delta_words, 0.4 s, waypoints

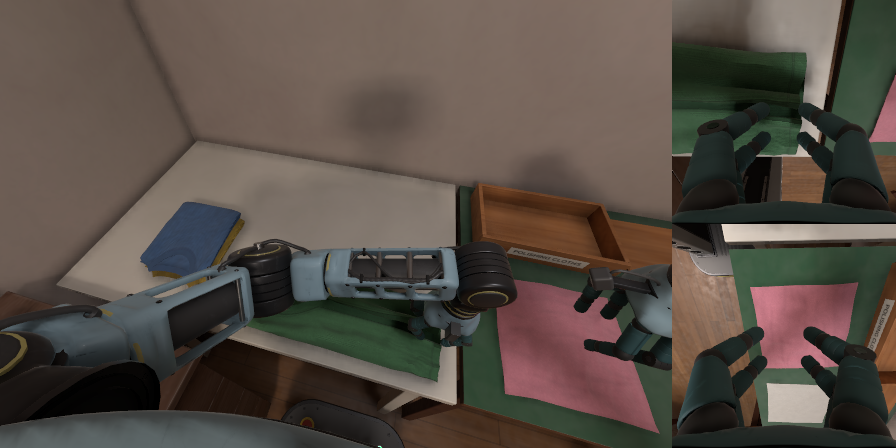R 387 404 128, 0 100 0, 27 0 96, 40, tips 19 -28 131, 19 28 131, -19 28 131, -19 -28 131. L 188 539 169, 0 100 0, 96 0 -27, 29, tips 19 23 131, 19 -23 131, -19 -23 131, -19 23 131. Base. Head 14 52. Camera 595, 0 78 62, 100 0 0

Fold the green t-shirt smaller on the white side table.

R right 0 tipaway 0 open 1t500500500i500500501m500500500r500500500 L left 2 down 9 away 15 tipnear 1 open 1t500500500i500500500m500500500r500500500 B500500500
